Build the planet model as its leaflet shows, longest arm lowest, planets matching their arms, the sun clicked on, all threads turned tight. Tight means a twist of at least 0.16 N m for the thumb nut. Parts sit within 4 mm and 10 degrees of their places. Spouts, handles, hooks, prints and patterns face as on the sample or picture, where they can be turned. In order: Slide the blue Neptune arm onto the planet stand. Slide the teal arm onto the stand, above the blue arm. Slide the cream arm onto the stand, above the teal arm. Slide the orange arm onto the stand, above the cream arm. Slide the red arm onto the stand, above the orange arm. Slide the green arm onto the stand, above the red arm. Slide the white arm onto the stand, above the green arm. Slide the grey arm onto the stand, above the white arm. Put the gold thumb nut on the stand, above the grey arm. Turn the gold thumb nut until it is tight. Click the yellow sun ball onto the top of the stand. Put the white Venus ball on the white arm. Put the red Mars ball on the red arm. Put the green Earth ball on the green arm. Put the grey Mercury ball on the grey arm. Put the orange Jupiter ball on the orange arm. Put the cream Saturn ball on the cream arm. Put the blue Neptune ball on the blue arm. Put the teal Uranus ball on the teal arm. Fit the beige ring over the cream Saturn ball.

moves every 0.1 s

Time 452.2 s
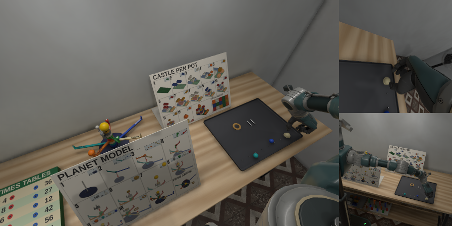C550 R642657363500600500599500489029t515525624i524568625m506569625r490540566l479539560e604559298 E476550

hold
hold
hold
hold
R498498498
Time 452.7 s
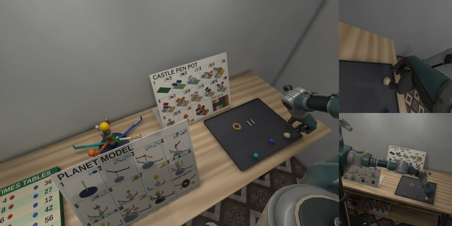C550 R642657363500600500599500489029t515525624i524568625m506569625r490540566l479539560e604559298 E476550

hold
hold
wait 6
R497506497
R495514497
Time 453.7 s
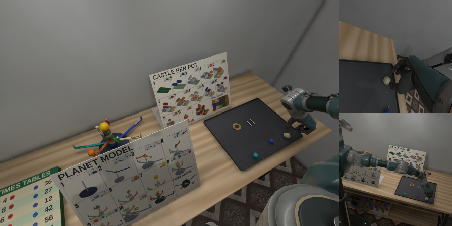C550 R641659363500600500599500490029t515525624i524568625m506569625r490540566l479539560e604559298 E476550

R495520498
R497520499
R498516499
R499511498
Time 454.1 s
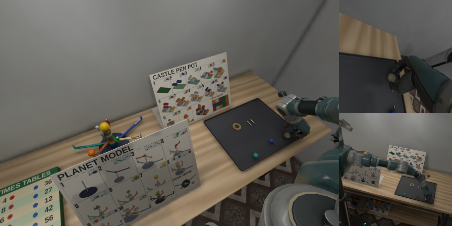C550 R640667363500600500599500490029t515525624i524568625m506569625r490540566l479539560e600563302 E476550

R499505498
hold
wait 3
R499500499t500505500i500495500m500496500
hold
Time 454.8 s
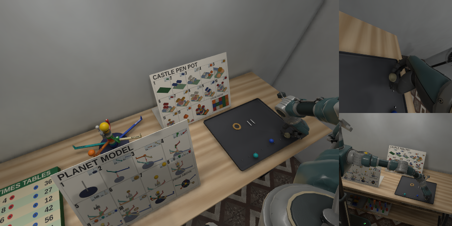C550 R640668363500600500599500489027t515526624i524567625m506568625r490540566l479539560e599564303 E476550

Rt500505500i499495500m500496500
Rt500504500i499495500m500501500
Rt500504500i500494500m500501500
Rt500501500i500498500m500499500
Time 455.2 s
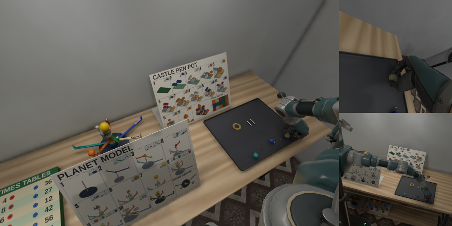C550 R641668363500600500599500489019t515531625i524563626m506567625r490540566l479539560e599564304 E476550

Rt500504499i499497499m500497500r500500499l500500499
R499498498r500500497l500500497
R499496498t501505498i499496498m500496499
R499493498t501505499r500500497l500500497
